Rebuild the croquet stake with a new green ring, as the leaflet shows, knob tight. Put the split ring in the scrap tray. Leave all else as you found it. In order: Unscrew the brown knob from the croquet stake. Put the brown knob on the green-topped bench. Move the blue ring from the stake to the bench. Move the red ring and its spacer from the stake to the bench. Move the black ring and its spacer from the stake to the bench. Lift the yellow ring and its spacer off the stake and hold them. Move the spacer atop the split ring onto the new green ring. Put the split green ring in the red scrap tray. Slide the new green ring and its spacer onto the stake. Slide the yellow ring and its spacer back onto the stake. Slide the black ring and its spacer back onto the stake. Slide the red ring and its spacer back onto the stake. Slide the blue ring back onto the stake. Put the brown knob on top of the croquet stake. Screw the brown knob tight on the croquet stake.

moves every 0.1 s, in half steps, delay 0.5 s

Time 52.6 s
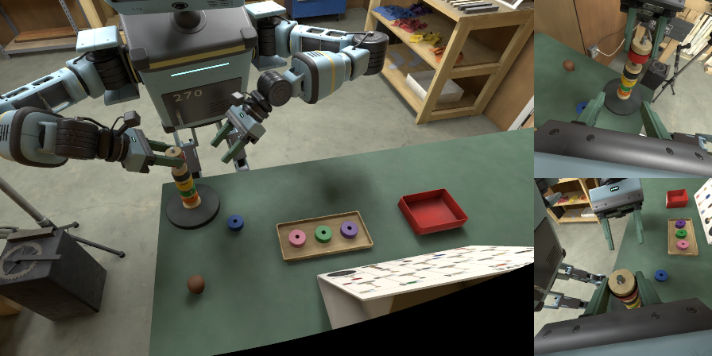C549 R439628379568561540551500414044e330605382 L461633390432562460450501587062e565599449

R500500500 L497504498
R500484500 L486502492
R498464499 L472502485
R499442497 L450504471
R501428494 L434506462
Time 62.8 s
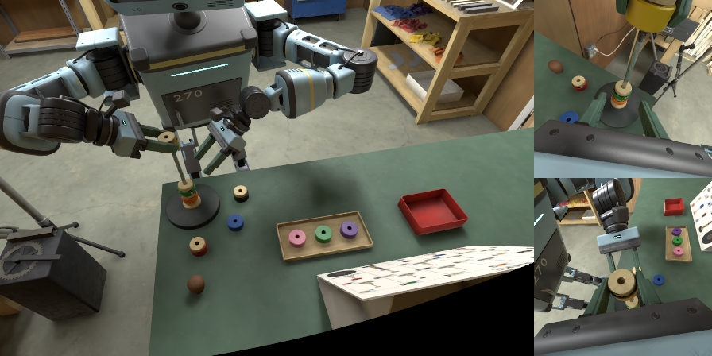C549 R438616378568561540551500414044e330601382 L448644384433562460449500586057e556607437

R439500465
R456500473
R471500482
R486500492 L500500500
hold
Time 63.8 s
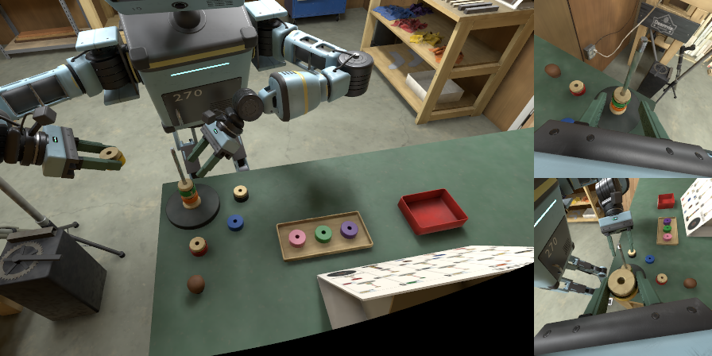C549 R412613363569561540551500414044e320602391 L445643382433562460449500586057e553607434

L468532483
L459542475
L463538477
L476526485
L490512494
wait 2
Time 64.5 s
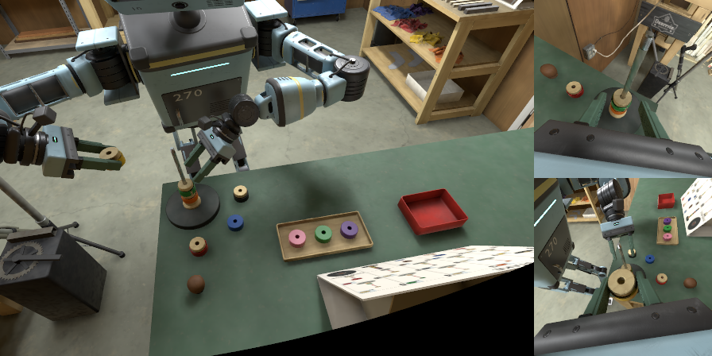C549 R412613363569561540551500414044e320602391 L442647380432562460449500586057e550610431

L500500500500500500471
hold
hold
hold
hold
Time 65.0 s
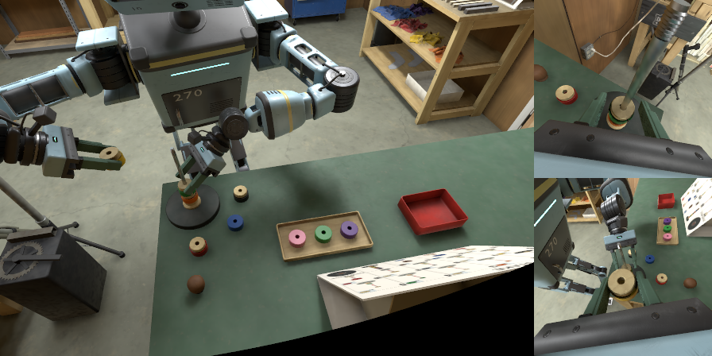C549 R412613363569561540551500414044e320602391 L436654377433562460449500586057e544615427

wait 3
L501482498e501482498
L501458498e504466498
L501426498e506450499
L501404498e504438500
L501390498e497428501
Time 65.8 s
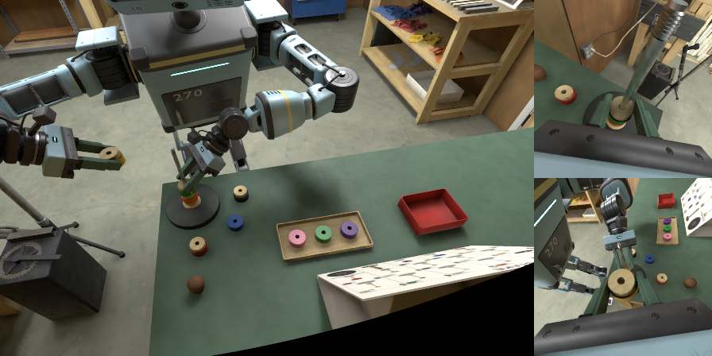C549 R412613363569561540551500414044e320602391 L435654377432562460450500586038e544615427

L501390498
L501396498
L507408497
L529438492500496500500
L557468481500492500500
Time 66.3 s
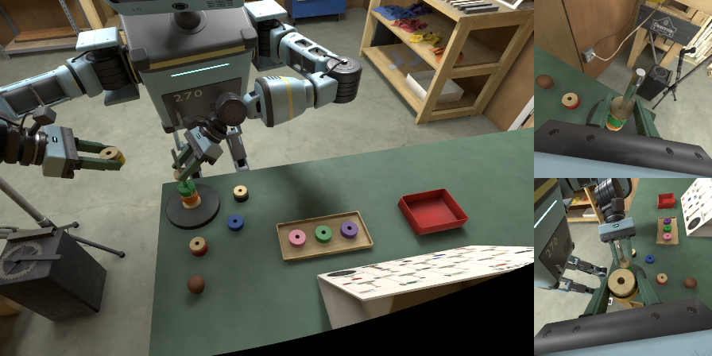C549 R412613363569561540551500414044e320603390 L436640377432562460450500586038e544606427

L583492476499490502500
L600508472499488502500e554512545
L603524474500488500500
L600538480500490500500
L598552483500490500500
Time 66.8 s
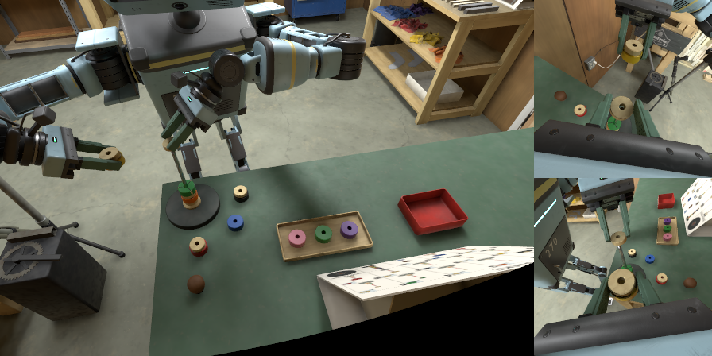C549 R412613363569561540551500414044e320602390 L438615376433562460449500586038e545592429

L594558485500490500500
L593562487501492498500
L593562487499492497500
L592560489498492499500e529530548
L592560489500490500500e528528550
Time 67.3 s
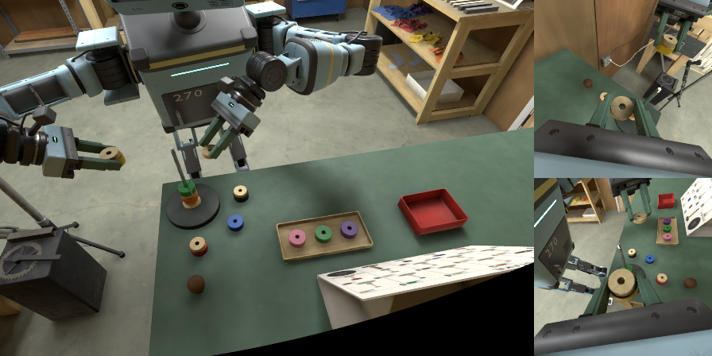C549 R412613363569561540551500414044e320602391 L466620369437561452440500580038e561600443

L593560487500490500500e520532543
L593564487500492500500e517532541
L593562487500492500500e515528540
L592562489500490500500e510528532
L593560487500490500500e508526529
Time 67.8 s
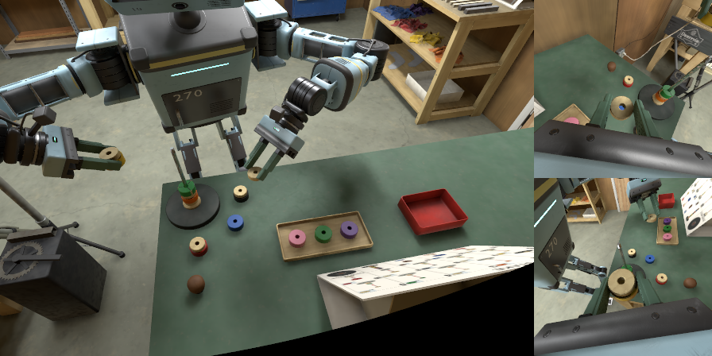C549 R412613363569561540551500414044e320603390 L491636366442562447434501575038e570609457

L593560487500490500500
L592562489500490500500
L587558488500492500500
L566544492501494498500
L544528494
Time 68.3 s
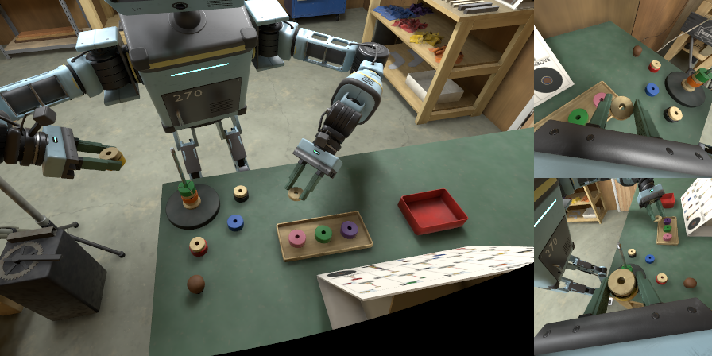C549 R412614363569561540551500414044e320603391 L513651364445562443428500570038e573616465

L521514497498496499500
hold
L500500500500500500500
hold
hold
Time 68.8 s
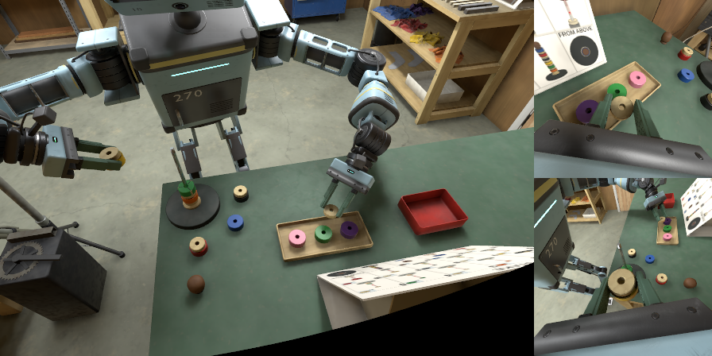C549 R412613363569561540551500414044e320603390 L536666361449562440423500564038e574623469

L492502490
L482502479
L469504467
L461506457
L464510459
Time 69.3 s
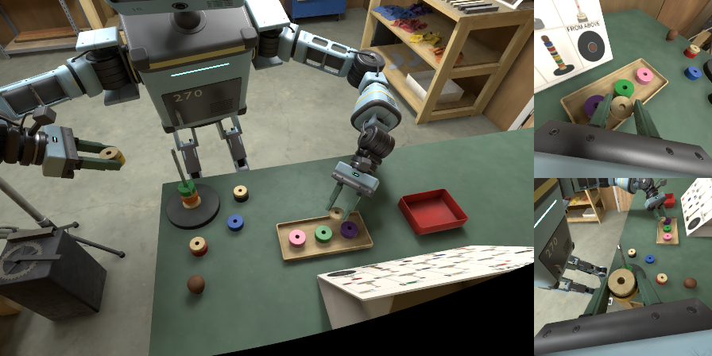C549 R412613363569561540551500414044e320603390 L538668360450562439423501563038e573624470

L474512470
L488514485
L496516495
L500510500
L499504502500500500522
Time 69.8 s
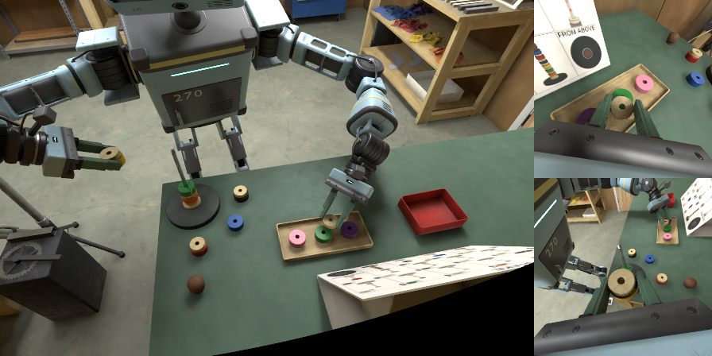C549 R412613363569561540551500414044e320603390 L531669352450562439423500564038e569626460

hold
hold
hold
hold
hold
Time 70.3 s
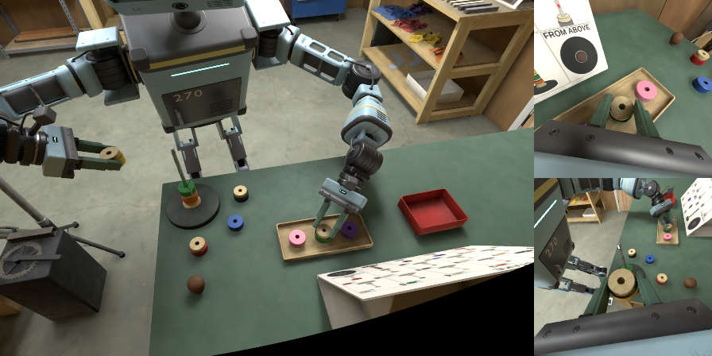C549 R412613363569561540551500414044e320603390 L529672350450562439423500563038e568627458

L500496500
L506484506
L510470514500500500503
L507450526500502500500
L496440537500504500500e522464533
L465450544500506500500e520464529
L433466548500510500500
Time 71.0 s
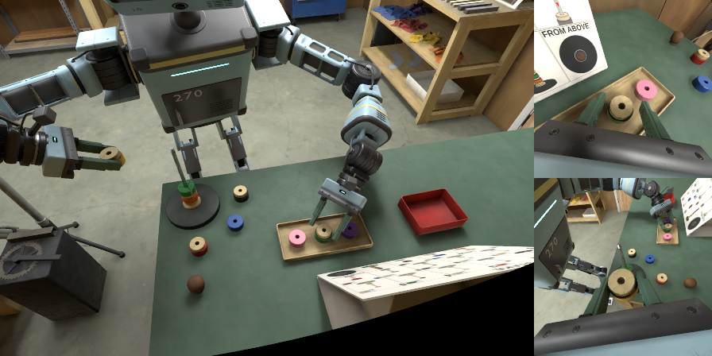C549 R412613363569561540551500414044e320603390 L529672350450562439423500564060e568627459

L411478548502514501500
L406480545500514500500
L406484545500514500500
L405482547500514500500
L405484547502514501500
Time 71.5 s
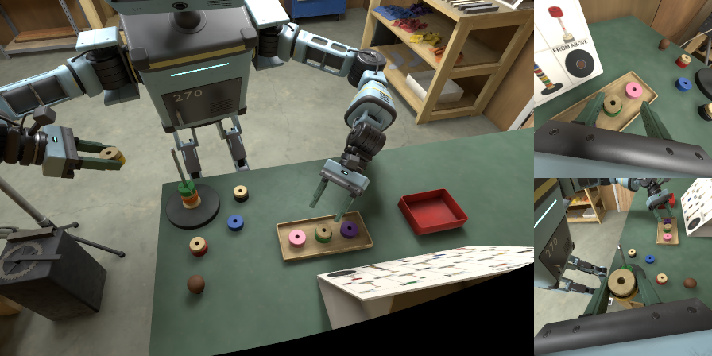C549 R412613363569561540551500414044e320602390 L527660357449562440424501565063e573620465

L405484547502514501500
L405484547500514500500
L405484547500514500500e487488468
L405484547500514500500
L404482544500512500500
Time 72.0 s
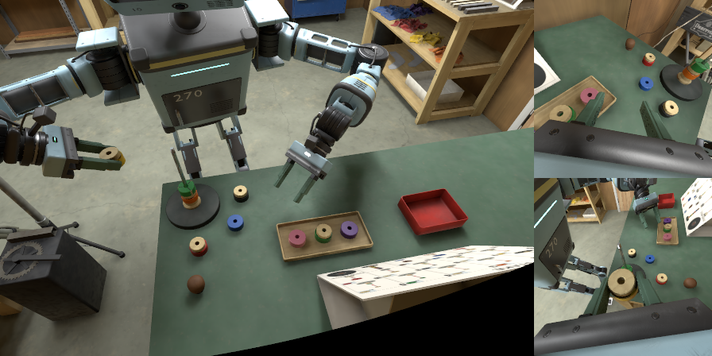C549 R412613363569561540551500414044e320603390 L503655370442562447433501574063e573617465

L402486533502512501500
L400490518502510501500
L400496499500508500500e444506423
L406500481e439506424
L430502476500502500500e449504442
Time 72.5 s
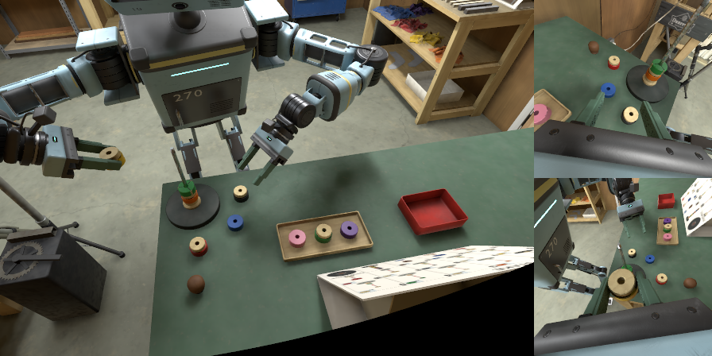C549 R412613363569561540551500414044e320602390 L477650382436562454442501582063e570615458

L456502480e464506463
L481500488e486500484
L495500497
hold
hold
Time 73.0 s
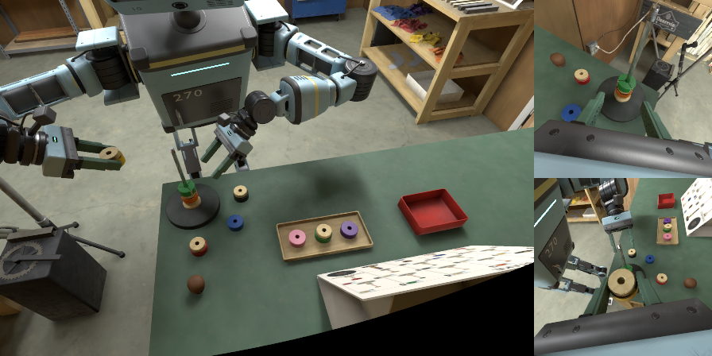C549 R412613363569561540551500414044e320602390 L449649384433562460449501586063e555616437

L492508495
L483518489
L467534482
L458544476
L464540478
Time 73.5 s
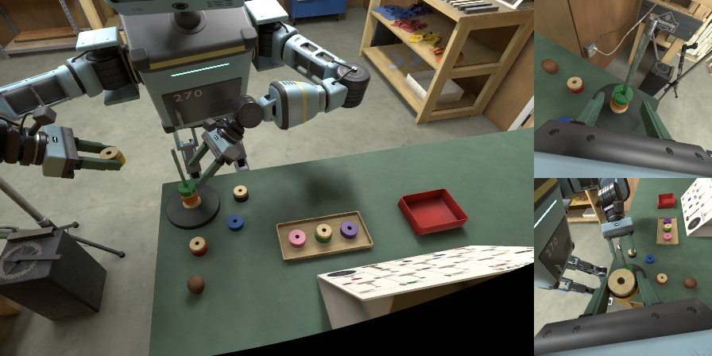C549 R412613363569561540551500414044e320603390 L445649382433562460449500586063e553616434

L476526485
L490512494
hold
hold
L500500500499500502465
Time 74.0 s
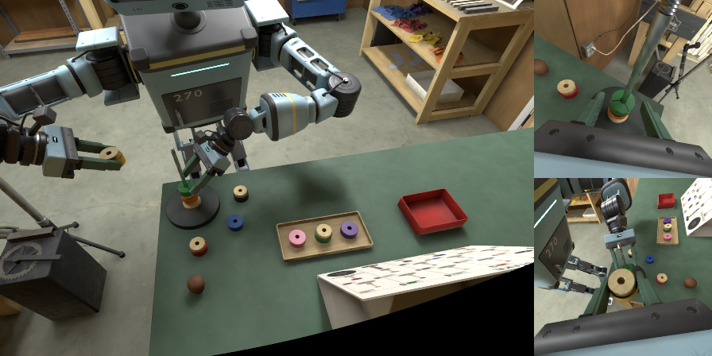C549 R412613363569561540551500414044e320603390 L437657377433562460449500586063e545623429

hold
L500498500500500500500
hold
hold
hold
L501482498
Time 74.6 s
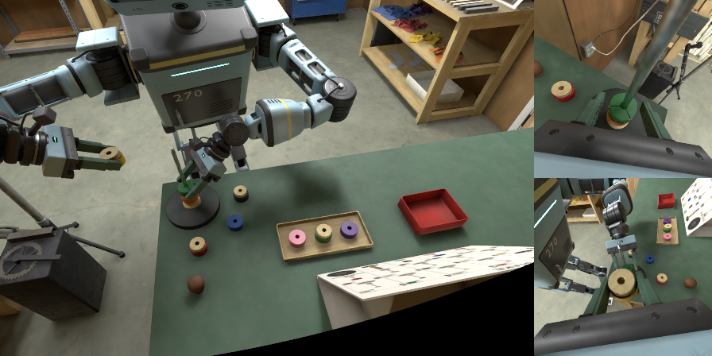C549 R412613363569561540551500414044e320603390 L435659377432562460449501586056e543624429

L501458498e501468494
L501426498e501448491
L501402498e501434491
L501388498e498428492
L501386498e497430493
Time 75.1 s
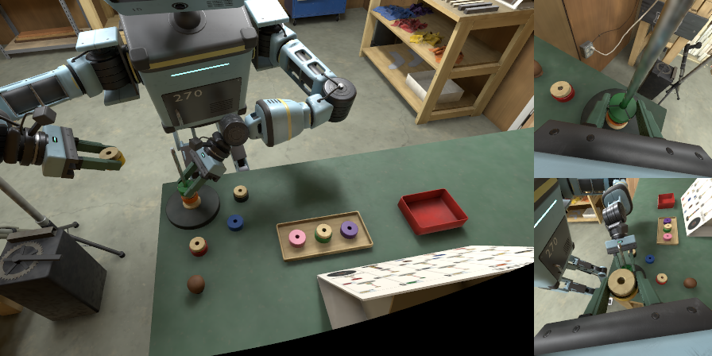C549 R412613363569561540551500414044e320603390 L435657377432562460449500586044e543624428

L501386498e498434496
Re500496500 L503392499e494436499
L513416498500496500500
L531446496500490500500
L563474494500482500500
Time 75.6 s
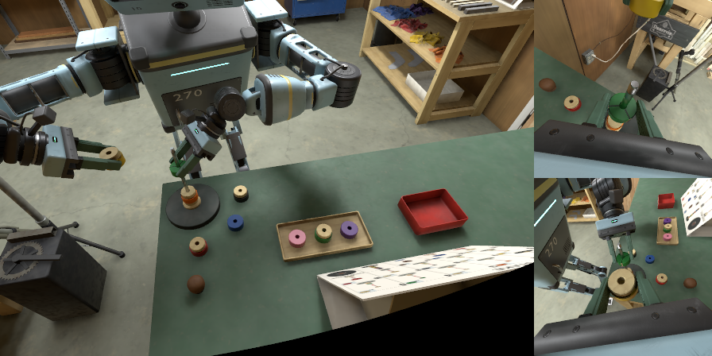C549 R412613363569561540551500414044e320602391 L435633377432562460449500586044e544607426

L589490494500476500500
L606504493500474500500
L612512494501476498500e568506566
L614520495503480499500e564510571
L610524498504484498500
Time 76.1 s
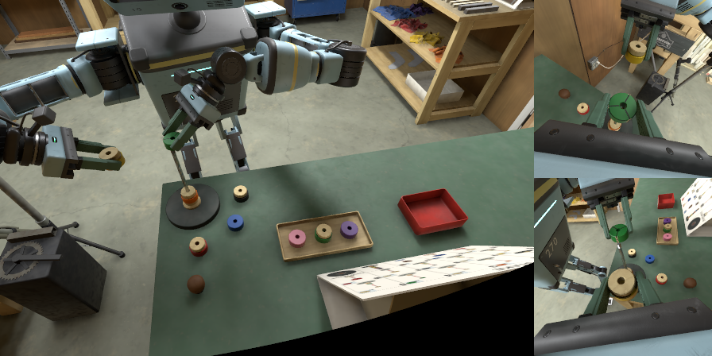C549 R412613363569561540551500414044e320602391 L440614376435562457445500583044e544597428

L610530498504486498500
L610530498504486498500
L612530499504486498500
L610530500504486498500e536514572
L610528500504486498500e529510567
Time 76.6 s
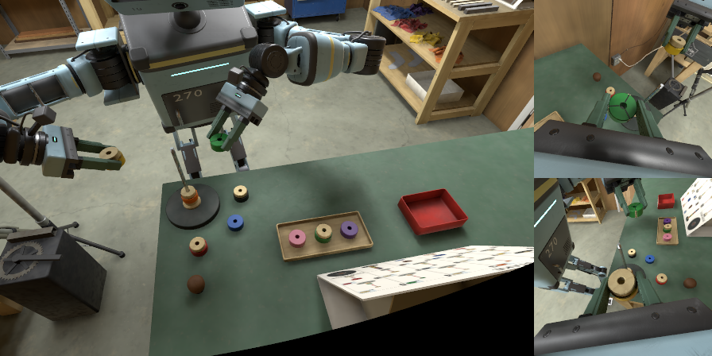C549 R412613363569561540551500414044e320602391 L472618375446563444428500569044e564599447

L610528498504486498500e523512561
L612530499505486496500e517510555
L612530499504486498500e514506553
L610532500504486498500e512508550
L610532500504484498500
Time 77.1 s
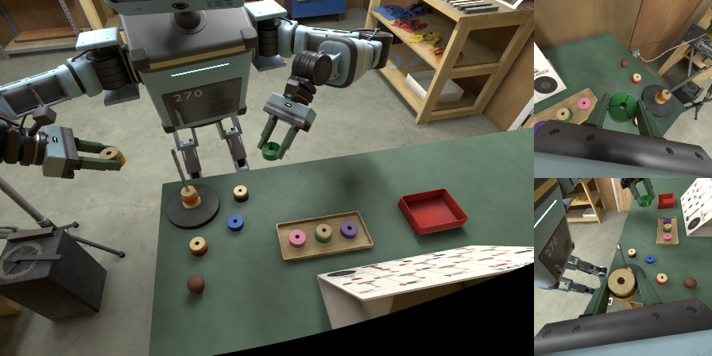C549 R412613363569561540551500414044e320602391 L498625375454566440420499560044e573604462

L612530499504484498500
L612528499504486498500
L610530500504486498500
L610530500504486498500
L609530499504486498500
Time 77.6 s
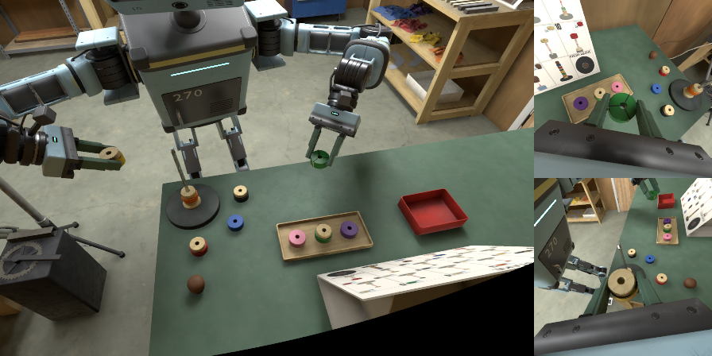C549 R412614363569561540551500414044e320602391 L531634375465569437412499548044e578607480

L612528499505486496500
L610530500505486496500e500502500
L610530500504486498500e499500497
L610528500504486498500
L612528501504484498500
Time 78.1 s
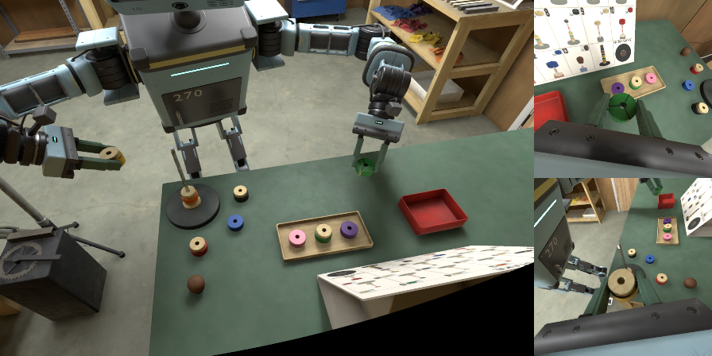C549 R412613363569561540551500414044e320602391 L558641375473572436407499538044e579610486

L609528499502484497500
L603528501502486497500
L579522502504490498500
L551514501504494498500
L524506499501496498500
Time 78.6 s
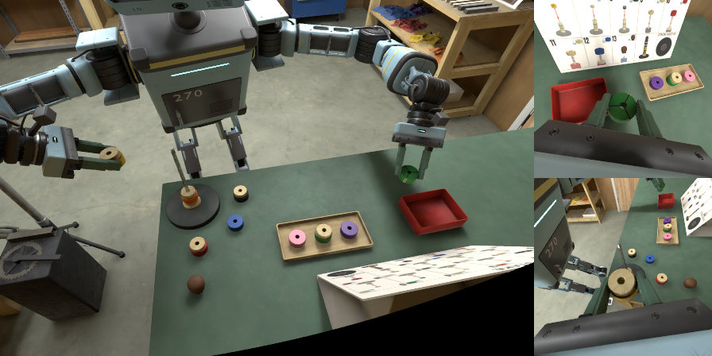C549 R412613363569561540551500414044e320602391 L591650375483575436403499524044e579611484

hold
hold
hold
L497510486
L493520470
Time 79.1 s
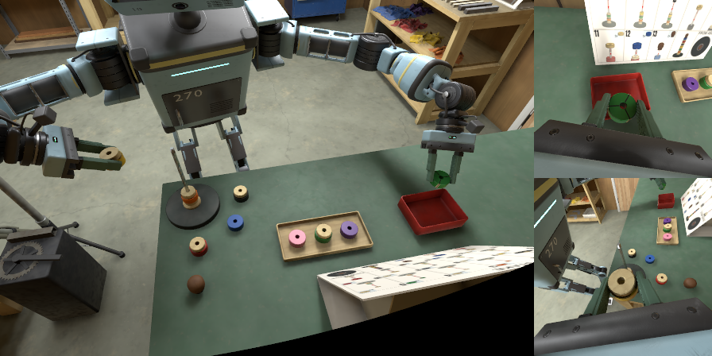C549 R412613363569561540551500414044e320602391 L609655375489577437401500517044e577613478

L489540453
L491558447
L494576461
L496578483
L499562497
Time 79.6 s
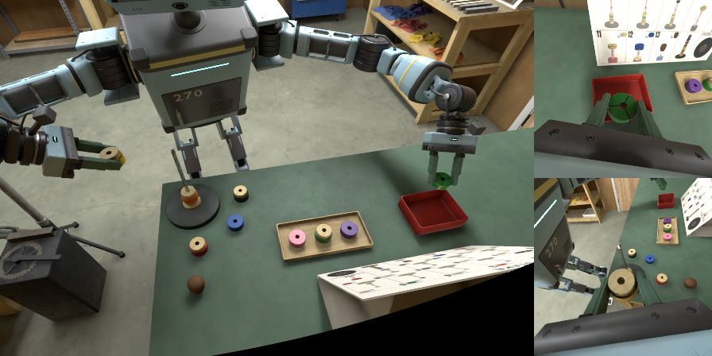C549 R412613363569561540551500414044e320602391 L609656373490576436401500516044e577614476

L500536500
L500516500
L500504500500500500512
hold
hold
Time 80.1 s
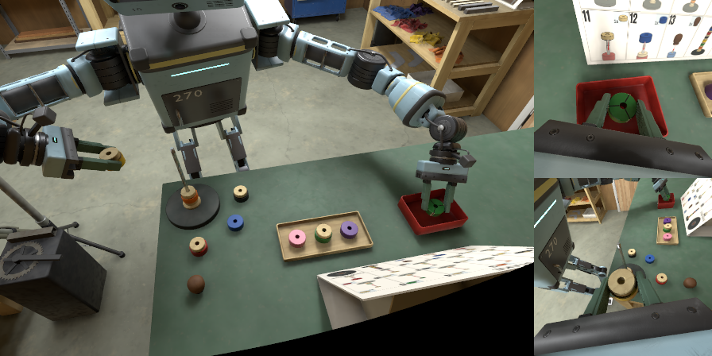C549 R412613363569561540551500414044e320602391 L607674364490576436401500516044e572622464

hold
hold
hold
L501484503
L500464504
